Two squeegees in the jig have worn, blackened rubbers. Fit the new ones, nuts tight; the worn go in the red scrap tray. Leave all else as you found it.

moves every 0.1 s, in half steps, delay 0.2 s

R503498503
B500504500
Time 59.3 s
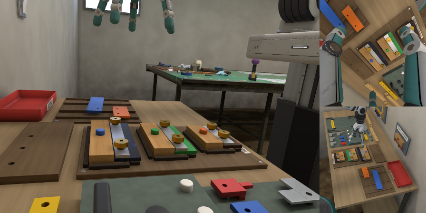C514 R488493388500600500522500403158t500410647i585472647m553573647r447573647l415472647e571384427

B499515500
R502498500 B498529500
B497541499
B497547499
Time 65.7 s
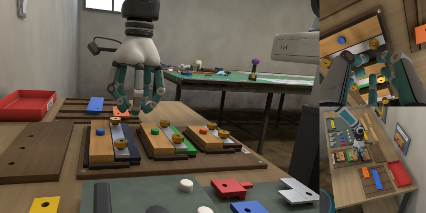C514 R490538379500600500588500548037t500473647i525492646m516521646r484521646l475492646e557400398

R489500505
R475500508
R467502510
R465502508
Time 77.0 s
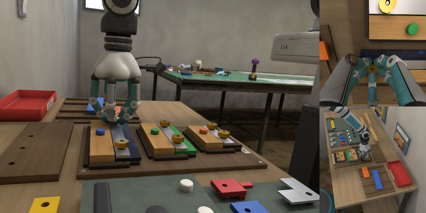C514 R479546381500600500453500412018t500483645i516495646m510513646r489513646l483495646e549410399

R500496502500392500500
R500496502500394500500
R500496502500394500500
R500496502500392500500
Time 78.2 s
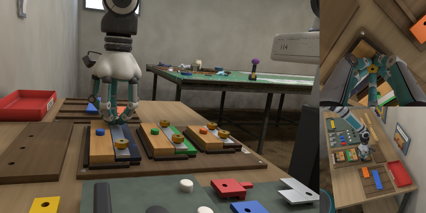C514 R479546381500600500600500504018t500483645i516495646m510513646r490514646l483495646e549410399

hold
Ri489501494m493493495l510502494
Rt500502499i496501498m497497498r503497498l504501498
R502498501498502500500t500500499i500501500m500499500r500500499l500501500
Rt500499500i501500500m501500500r500501500l499500500
R502498501500508500500
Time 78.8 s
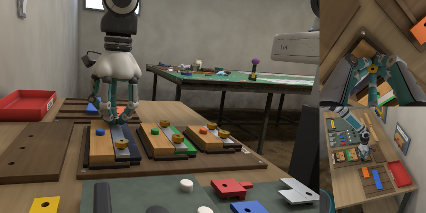C514 R479546381500600500600500504020t500482646i517495646m511514646r489514646l482494646e549410399

R500498502500542500500t500499500m500501500r500501500
R500498502500582500500t500497500i502499500m501502500r498502500l498499500
R502498501500602500500t500493500i507497500m504507499r495505500l494498500
R502498501500606500500m504508499r495506500
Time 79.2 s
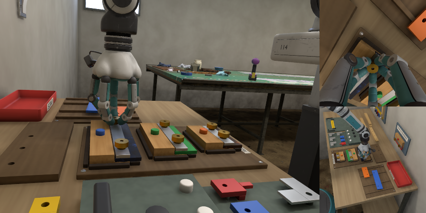C514 R479546381500600500598500481023t500480646i518494646m513515647r489516646l481494646e549410399

R502498501500606500500i505498500m503506499r497504500
R502498501500606500500t500498500m501502500l498499500
R502498501500608500500t500499501m500500501
R500498502500608500500
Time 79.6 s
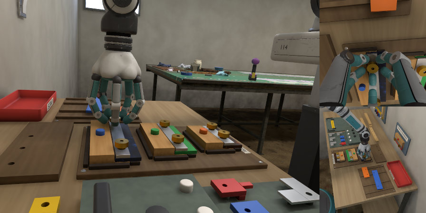C514 R479546381500600500556500417037t500474646i525492646m516522646r484521646l475492646e549410399

R500498502500606500500
R500498502500606500500
R502498501500606500500
R502498501498606500500
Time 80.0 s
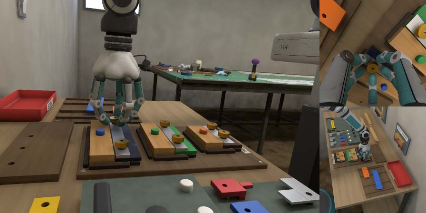C514 R479546381500600500480500402038t500473647i525492646m516522647r484521646l475492646e549410399

R503498503498608500500
R501498504500608500500
R500498502500606500500
R500498502500606500500
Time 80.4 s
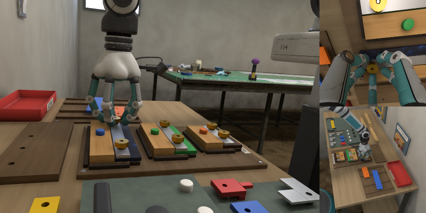C514 R480546381500600500421500438038t500473647i525492646m516522647r484521646l475492646e549410399

R502498501500606500500
R502498501500606500500
R502498501498608500500
R500498502498608500500
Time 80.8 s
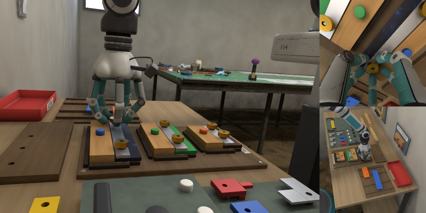C514 R479546381500600500401500513038t500473647i525492646m516522647r484521646l475492646e549410399

R501498504500606500500t500502500m499498500
R500498502500606500500t500505500i496502501m497496500r502497501l504501501
R502498501500604500500t500508500i493503501m495493500r504494501l507502501
R502498501500570500500t500505500i490503500m496495500r506492500l510503500
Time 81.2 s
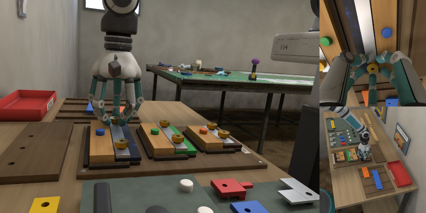C514 R479546381500600500448500586036t500474647i525492646m515521647r484521646l475492646e549410399

Rt500505499i494502499m496495499r504495499l506502499
Rt500503500m498498499
R502498501500496500500t500504498i494502496m496495497r503496497l506502496
R502498501500462500500t500507496i488504493m493490494r507491494l512504493
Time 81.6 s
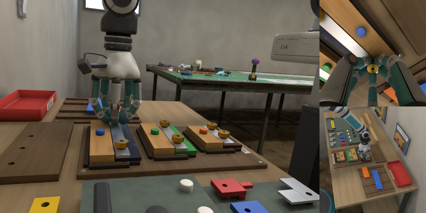C514 R479546381500600500487500599022t500481646i518494647m511515647r489515647l482494647e549410399

R500498502500420500500t500511493i482506489m489485489r511486489l518506489
R500498502498400500500t500511494r511486490
R500496502498394500500
R503496503500392500500
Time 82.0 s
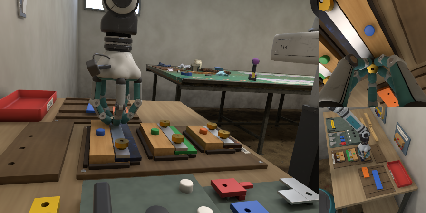C514 R479546381500600500459500591019t500483645i517495646m510514646r489514646l483495646e549410399

R502496501500392500500
R500496502500394500500i483505490r512488491
R500496502500394500500
R500498502500394500500
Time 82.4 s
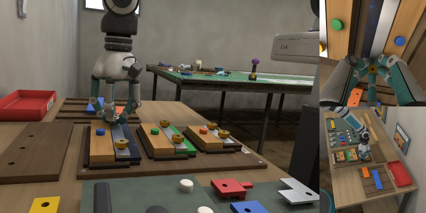C514 R479546381500600500403500525018t500483645i517495646m510514646r489513646l483495646e549410399

R500498502500392500500
R502496501498392500500
R502496501498394500500
R500496502500394500500
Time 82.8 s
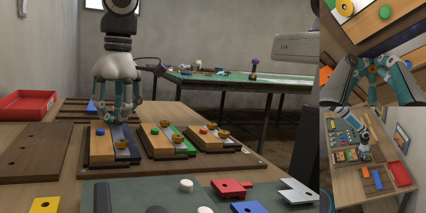C514 R479546381500600500410500457018t500483645i517494646m510514646r489513646l483495646e549410399

R500498502500392502500
R500496502500392502500
R500496502500394500500
R500496502500394500500
